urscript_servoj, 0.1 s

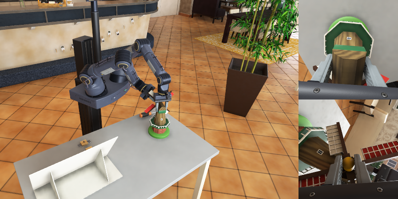R joints -11 60 26 122 41 -80 26, 505 -18 217, 90 -4 -43, 41 39 82, 21. L joints -37 68 -17 57 -2 65 163, 562 -78 200, 1 0 -100, -73 -68 0, 51. Torso joints 579. Base. Camera 1037 -1208 1018, -38 76 -52, 88 48 5
servoj([-0.1864, 1.0400, 0.4488, 2.1368, 0.7176, -1.4004, 0.4494]) # right
rq_move(207) # right
servoj([-0.6456, 1.1955, -0.2943, 0.9874, -0.0373, 1.1411, 2.8487]) # left
rq_move(136) # left
set_torso([0.579])
set_base([0.000, 0.000, 0.0000])

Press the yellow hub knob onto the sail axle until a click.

servoj([-0.1796, 1.0395, 0.4428, 2.1317, 0.7110, -1.3958, 0.4485]) # right
rq_move(255) # right
servoj([-0.6459, 1.1890, -0.2956, 1.0026, -0.0379, 1.1354, 2.8490]) # left
rq_move(159) # left
set_base([0.000, 0.000, -0.0003])
